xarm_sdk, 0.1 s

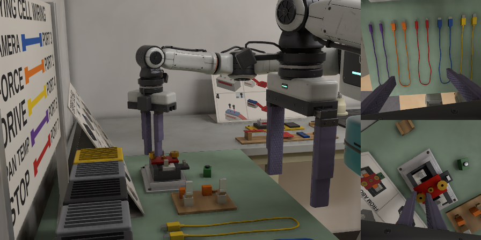R 591 -278 86, 0 -1 -100, -83 56 0, 22. L 373 240 181, 0 0 -100, 17 -99 0, 128. Base. Camera 596 852 420, -7 -97 -21, -100 8 -2
right.set_servo_cartesian([591.1, -278.0, 86.3, -179.9, -0.5, -124.1])
right.set_gripper_position(148)
left.set_servo_cartesian([373.1, 240.1, 181.0, 179.9, -0.1, 9.8])
left.set_gripper_position(850)
base.move(0.0, 0.0, 0.0)

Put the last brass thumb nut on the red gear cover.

right.set_servo_cartesian([591.5, -277.3, 86.3, -180.0, 0.1, -126.6])
right.set_gripper_position(228)
left.set_servo_cartesian([373.2, 240.1, 180.8, 179.8, -0.1, 9.8])
